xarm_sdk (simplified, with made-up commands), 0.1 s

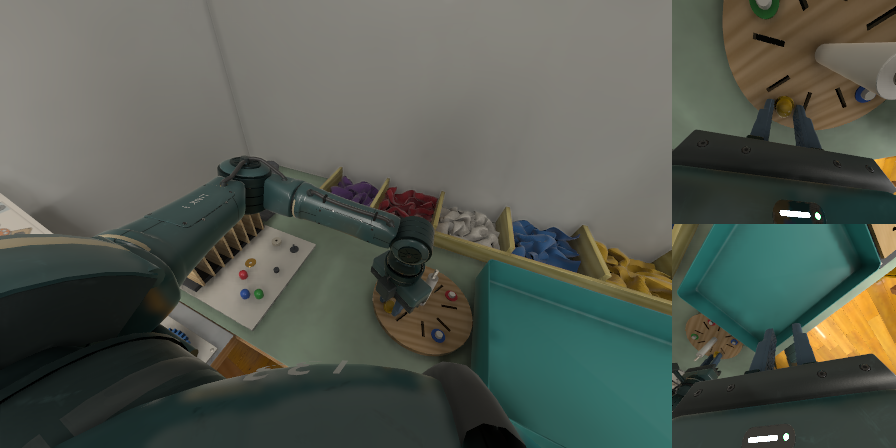R 360 -357 1101, -1 1 -100, -51 -86 0, 24. L 379 33 857, 0 0 -100, -51 -86 0, 28. Base. Head 26 43. Camera 104 36 1329, 66 32 -68, 44 -90 0
right.set_servo_cartesian([360.1, -357.3, 1101.4, -180.0, 0.6, -30.4])
right.set_gripper_position(187)
left.set_servo_cartesian([378.8, 33.4, 856.9, -179.8, 0.0, -31.0])
left.set_gripper_position(216)
base.move(0.0, 0.0, 0.0)
head.move(25.9, 42.9)

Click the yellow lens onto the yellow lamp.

right.set_servo_cartesian([360.1, -357.4, 1101.0, -180.0, 0.6, -30.3])
left.set_servo_cartesian([378.7, 33.4, 857.0, -180.0, -0.1, -31.0])
left.set_gripper_position(239)
head.move(25.8, 42.8)
